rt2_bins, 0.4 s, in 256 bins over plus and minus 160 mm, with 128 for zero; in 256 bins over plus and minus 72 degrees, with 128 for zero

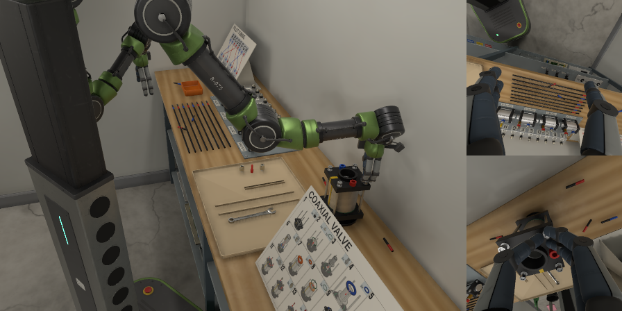R 522 -602 1049, -2 -1 -100, -83 -56 2, 1, tips 0 -9 145, 12 8 147, -12 9 148. L 413 319 1136, 0 0 -100, 42 91 0, 126, tips 0 75 145, 12 -74 147, -12 -74 147. Base. Camera -518 -900 1780, 65 52 -55, 63 -78 1

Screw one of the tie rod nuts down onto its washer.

0 131 125 126 128 128 47 254 128 128 128 128 128 128 128 128 127 128 128 128 128 128 128 0 128 128 128 128 128 128 128 128 128 128 128 128
